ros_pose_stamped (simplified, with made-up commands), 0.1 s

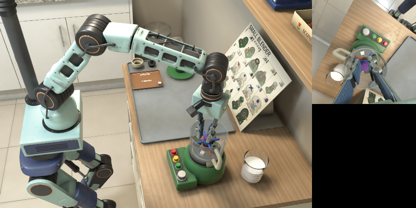R 526 -260 221, 0 1 -100, -75 66 0, 21. Base. Camera 246 -964 1080, 12 71 -70, 99 -16 0
pose: {position: {x: 0.5261, y: -0.2597, z: 0.2206}, orientation: {x: -0.414, y: 0.910, z: 0.003, w: 0.002}}
gripper: {position: 0.0205}
base: {forward: 0.0000, left: 0.0000, turn_left: 0.000}

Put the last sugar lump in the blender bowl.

pose: {position: {x: 0.5213, y: -0.2195, z: 0.2506}, orientation: {x: -0.437, y: 0.899, z: 0.003, w: 0.002}}
base: {forward: 0.0000, left: 0.0002, turn_left: 0.000}
